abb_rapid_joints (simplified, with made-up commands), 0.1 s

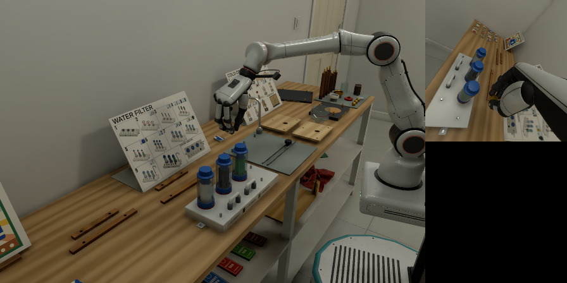R joints -9 20 80 13 67 -80, 679 213 995, 1 -1 -100, 53 85 0, 9, tips 22 50 176, 34 79 178, 9 82 178, -14 61 79, -31 60 72. Torso joints 386. Base. Camera 288 1327 1517, 35 -83 -44, -92 -39 0
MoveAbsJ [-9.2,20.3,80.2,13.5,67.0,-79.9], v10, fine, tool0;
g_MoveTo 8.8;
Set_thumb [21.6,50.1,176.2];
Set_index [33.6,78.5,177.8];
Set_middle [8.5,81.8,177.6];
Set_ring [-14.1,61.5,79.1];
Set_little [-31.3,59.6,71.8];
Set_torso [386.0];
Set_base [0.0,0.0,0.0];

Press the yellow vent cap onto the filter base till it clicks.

MoveAbsJ [-14.3,24.3,74.1,13.1,73.7,-86.9], v400, fine, tool0;
g_MoveTo 0.0;
Set_thumb [23.3,65.8,171.3];
Set_index [31.8,71.4,175.8];
Set_middle [8.5,73.9,174.4];
Set_ring [-14.3,61.9,78.8];
Set_little [-30.8,59.6,71.8];
